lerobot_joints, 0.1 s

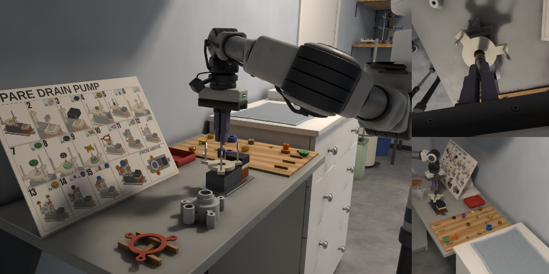R joints -67 104 73 124 69 96 48, 616 17 136, 1 0 -100, 95 -30 1, 4. Torso joints 613. Base. Camera 419 858 363, 26 -93 -26, -96 -27 1
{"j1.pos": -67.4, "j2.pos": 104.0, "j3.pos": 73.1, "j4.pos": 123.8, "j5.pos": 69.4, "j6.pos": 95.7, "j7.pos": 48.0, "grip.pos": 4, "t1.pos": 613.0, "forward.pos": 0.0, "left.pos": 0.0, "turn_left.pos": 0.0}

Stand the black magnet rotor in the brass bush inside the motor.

{"j1.pos": -67.5, "j2.pos": 103.9, "j3.pos": 73.1, "j4.pos": 124.0, "j5.pos": 69.4, "j6.pos": 95.6, "j7.pos": 47.9, "grip.pos": 0, "t1.pos": 613.0, "forward.pos": 0.0, "left.pos": 0.0, "turn_left.pos": 0.0}
